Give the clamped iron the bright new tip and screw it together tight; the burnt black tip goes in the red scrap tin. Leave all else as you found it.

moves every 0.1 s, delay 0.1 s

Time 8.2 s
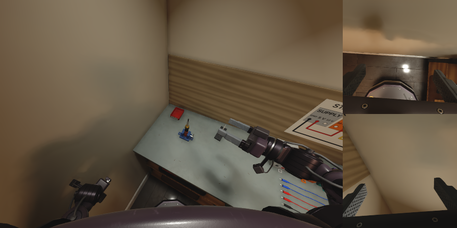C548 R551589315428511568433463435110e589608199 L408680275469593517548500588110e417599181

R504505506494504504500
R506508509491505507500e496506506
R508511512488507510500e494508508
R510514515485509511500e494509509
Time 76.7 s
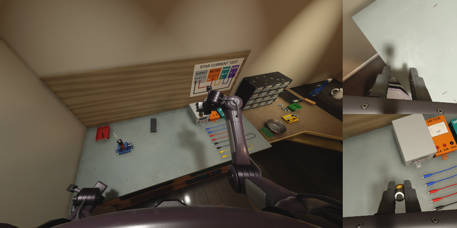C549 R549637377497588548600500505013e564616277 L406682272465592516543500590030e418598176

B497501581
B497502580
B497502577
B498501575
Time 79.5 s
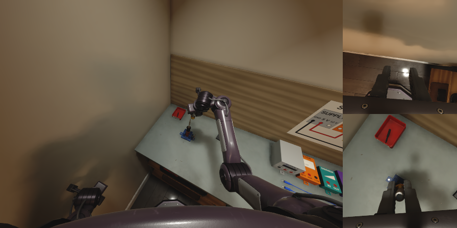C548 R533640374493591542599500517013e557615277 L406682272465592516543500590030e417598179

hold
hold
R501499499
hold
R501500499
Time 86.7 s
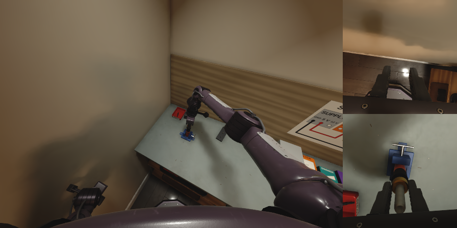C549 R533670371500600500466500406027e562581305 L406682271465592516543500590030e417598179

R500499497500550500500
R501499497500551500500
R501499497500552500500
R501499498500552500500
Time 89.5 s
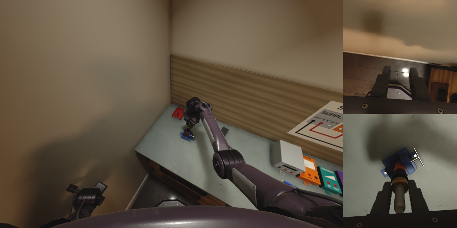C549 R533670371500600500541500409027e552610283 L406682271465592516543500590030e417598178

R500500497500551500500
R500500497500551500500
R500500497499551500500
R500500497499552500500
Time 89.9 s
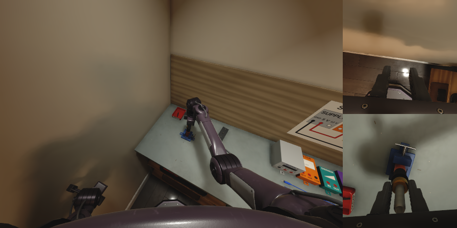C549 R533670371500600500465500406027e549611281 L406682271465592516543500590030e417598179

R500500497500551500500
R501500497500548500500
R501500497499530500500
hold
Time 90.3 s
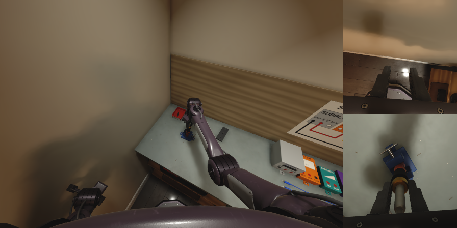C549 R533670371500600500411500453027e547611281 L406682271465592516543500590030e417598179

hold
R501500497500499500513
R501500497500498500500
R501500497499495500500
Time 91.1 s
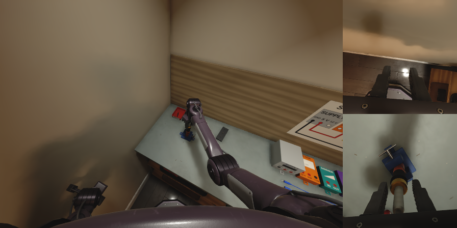C548 R533670371500600500428500430040e548611282 L406682272465592516543500590030e417598179

R501500499500448501500
R501499499500449500500
R501499499500449500500
R501499499500449501500
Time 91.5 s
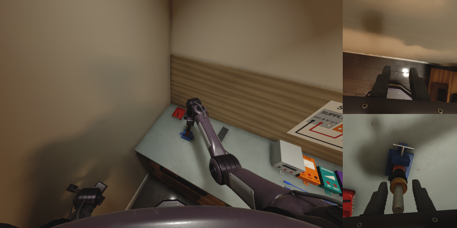C548 R533670371501600500500500400040e550611282 L406682272465592516543500590030e417598179

R501499499500449501500e507494509
R501499499500449501500
R501499499500449501500
R500499499500449500500
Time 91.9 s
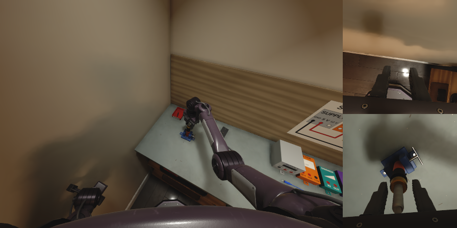C549 R533670371500600500571500429040e553608286 L406682272465592516543500590030e417598179

R500499499500449500500
R501499498500449501500e509485516
R501499499500449501500
R501499499500449500500
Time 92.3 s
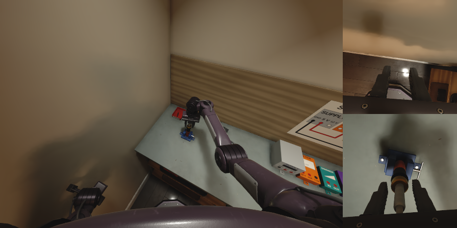C548 R533670371500600500600500501040e557603292 L406682272465592516543500590030e417598179

R500499498500449500500
R501499498500448500500
R501499499500448500500
R501499499500449500500
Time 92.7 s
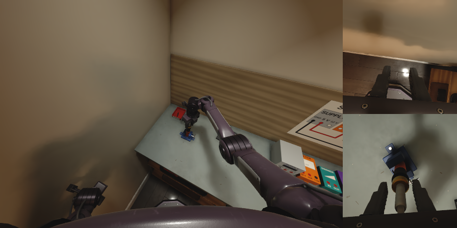C549 R533670370500600500569500572040e559597297 L406681272465592516543500590030e417598179

R501499499500449501500
R500499498500449501500
R501498499500449500500
R501499499500449500500
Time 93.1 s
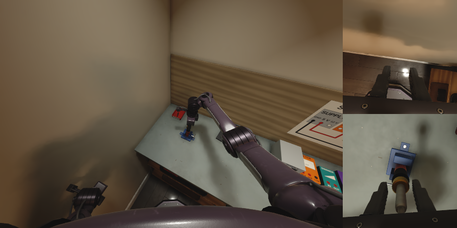C549 R533670370500600500497500600040e561592300 L406681272465592516543500590030e417598179

R500499499500449500500
R500499498501448500500
R501499498500448501500
R501499499500449501500
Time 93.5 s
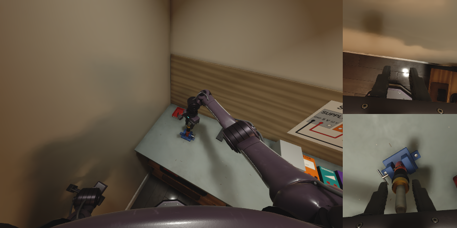C549 R533670370500600500427500568040e561588302 L406682272465592516543500590030e417598179

R501499499500449500500
R501499498501448500500
R500498498501448501500
R501499498500448500500
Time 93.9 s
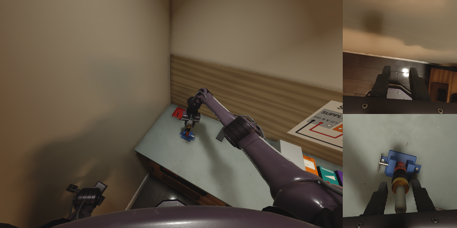C549 R533670370500600500400500496040e562585303 L406682272465592516543500590030e417598179

R500499499500449500500
R500499499500449500500
R500498499500448500500
R501499498500448500500
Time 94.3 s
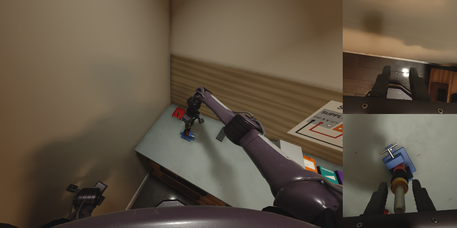C549 R533670371500600500433500426040e561582305 L406681272465592516543500590030e417598179

R501499498500452501500
R501499498500471501500
R501499498500490500500
hold
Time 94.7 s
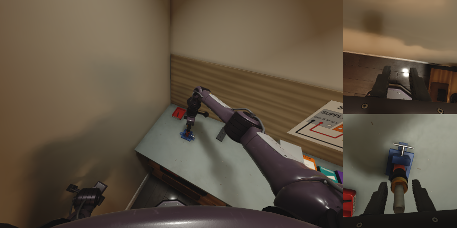C549 R533670371500600500482500402040e561581306 L406681272465592516543500590030e417598179

hold
R501498498500501500460
R501497498500502500500
R501498498500505500500
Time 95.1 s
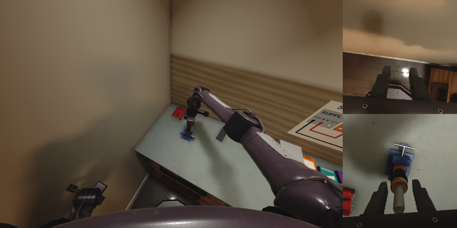C549 R533670371500600499481499402040e561581306 L406681272465592516543500590030e417598179

R500499498500511500500
R500499498500527500500
R501499498501544500500
R501499496500550500500
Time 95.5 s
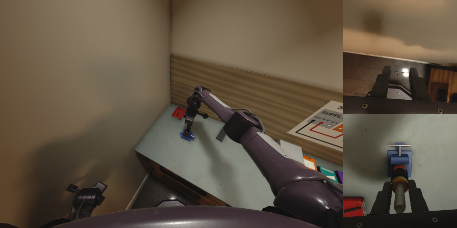C549 R533670371500600500444500417026e562582305 L406682271465592516543500590030e417598179

R501500496500551500500e498508496
R501500496500552500500e497509496
R501500496500552500500
R501500496499552500500
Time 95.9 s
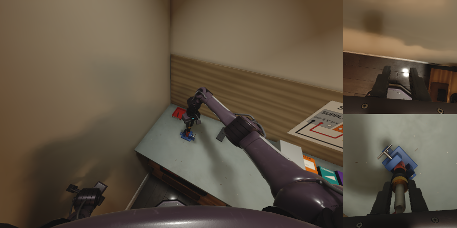C549 R533670371500600500402500481026e562586303 L406682271465592516543500590030e417598178

R501500496499551500500
R501500496500551500500
R501500496500551500500
R501500496499552500500
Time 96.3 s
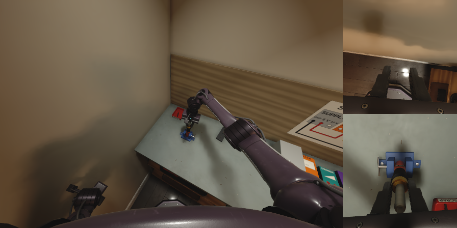C549 R533670370500600500417500556026e562588301 L406682271465592516543500590030e417598178

R501500496499552501500
R501500496500552500500
R501500496500551500500
R501500496499551500500
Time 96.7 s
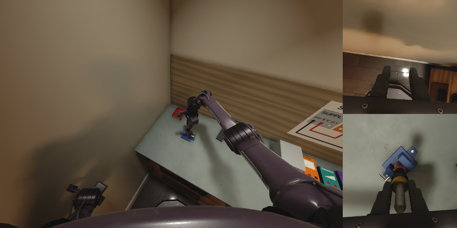C549 R533670370500600500482500598026e561591299 L406682271465592516543500590030e417598178

R501500496499552500500
R501500496500552500500e496511493
R501500496500551501500e495512492
R501500496500551501500e494512492
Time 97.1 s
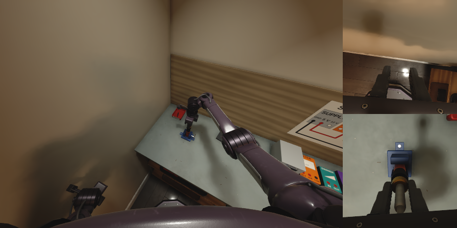C549 R533670370500600500557500582026e560596296 L406682271465592516543500590030e417598178

R501500496499552500500e493512492
R501500496499552500500e492512491
R501500496499551500500
R501500496499551500500
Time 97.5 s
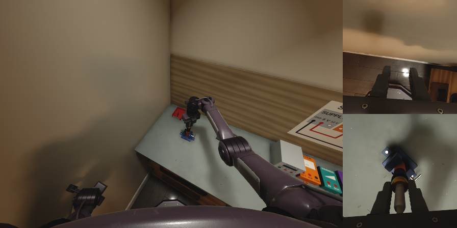C549 R533670371500600500598500517026e557602292 L406682271465592516543500590030e417598178

R501500496499552500500
R501500496499552500500
R501500496499552501500
R501500496499551501500
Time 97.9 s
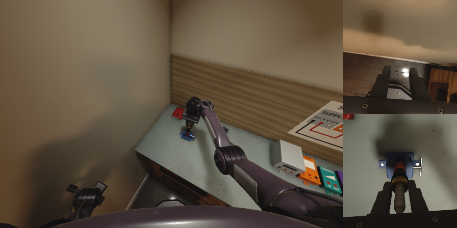C549 R533670371500600500581500442026e554608286 L406682271465592516543500590030e417598179

R501500496499551500500
R501500496499552500500
R501500496500552500500
R501500496500552500500
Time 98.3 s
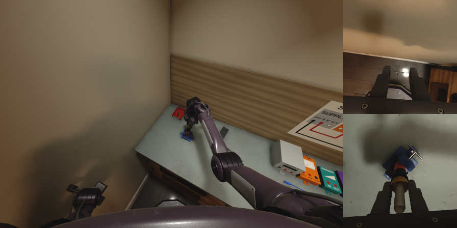C549 R533670371500600500516500401026e551611282 L406682271465592516543500590030e417598179

R501500496499551501500
R501500496499551501500
R501500496499552500500
R501500496499552500500
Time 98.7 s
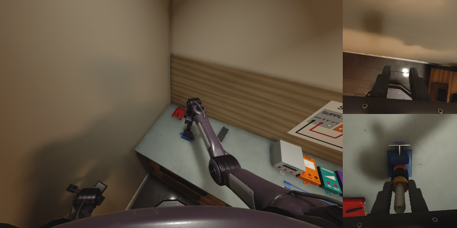C549 R533670371500600500441500419026e549612281 L406682271465592516543500590030e417598179

R501500496499548500500
R501500496499530500500
hold
hold
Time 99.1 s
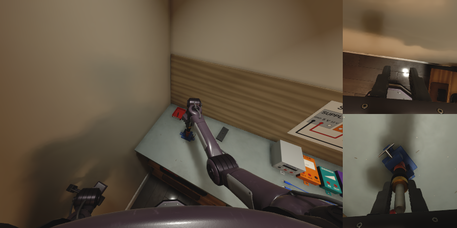C549 R533670371500600501411500454026e547611281 L406682271465592516543500590030e417598178

R501500496499499500514
R501500496499498500500
R501500496499495500500
R501500497500488500500
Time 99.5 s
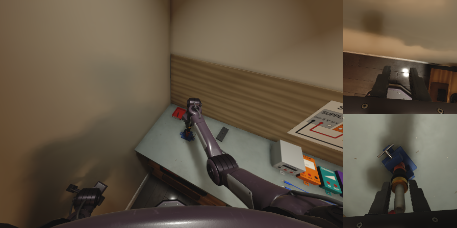C549 R533670370500600500413500451040e547611281 L406682271465592516543500590030e417598179

R501499499500472500500
R501499500500457500500
R501499500500450500500
R501500499500449500500e507498504
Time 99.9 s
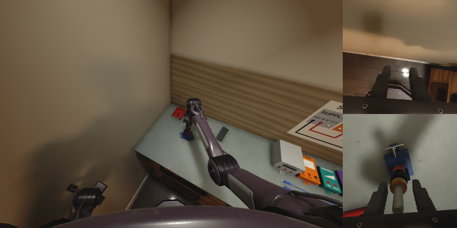C549 R533670370500600500454500411040e549612281 L406682272465592516543500590030e417598179

R501500499500449501500
R501499499500449501500
R501499499500449501500
R501499499500450500500
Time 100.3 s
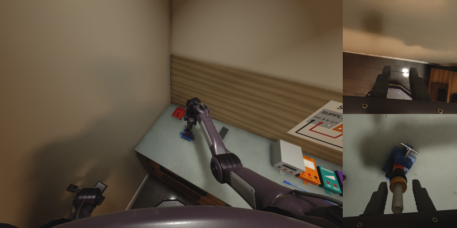C548 R533670370500600500531500405040e551610283 L406682272465592516543500590030e417598179

R501499499500450500500
R501499499500449500500e507489514
R501499499500449501500
R501499499500449501500
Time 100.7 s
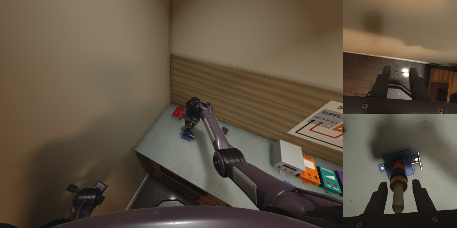C549 R533670371500600500589500454040e554607288 L406682272465592516543500590030e417598179

R500499498500449500500
R500499498500449500500
R501499499500450500500
R501499499500450500500
